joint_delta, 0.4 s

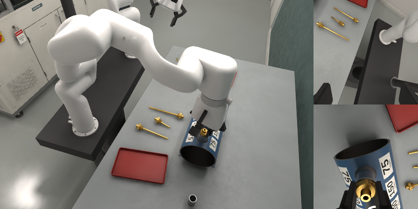R joints -14 17 10 89 -3 75 108, 619 -376 209, 0 0 -100, -94 35 0, 26. L joints 34 -19 -6 111 35 83 -42, 346 24 372, -22 -56 -80, -88 -24 41, 89. Camera 594 -856 818, -20 65 -73, 95 30 0

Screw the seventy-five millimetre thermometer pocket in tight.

R509499487501504499586474
